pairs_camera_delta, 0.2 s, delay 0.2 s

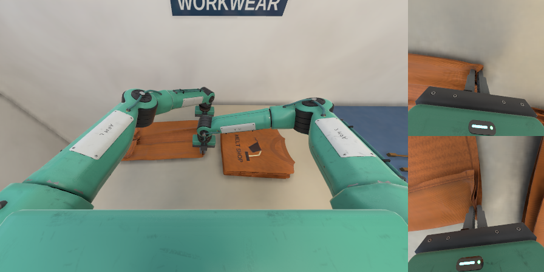R -7 84 751, -7 60 79, 100 4 6, 6. L -4 -86 878, -7 60 80, 100 4 5, 7. Base. Head 0 53. Camera 665, 0 -60 -80

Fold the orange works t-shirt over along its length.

R: position x=-2 y=+2 z=+2 rotation rx=-0.1 ry=+0.1 rz=+0.0 grip=+1 | L: position x=-4 y=+0 z=+1 rotation rx=-0.1 ry=+0.4 rz=-0.3 grip=-5 | base forward=+0 left=+0 turn_left=+0.0 | head pan=+0.0 tilt=-0.1
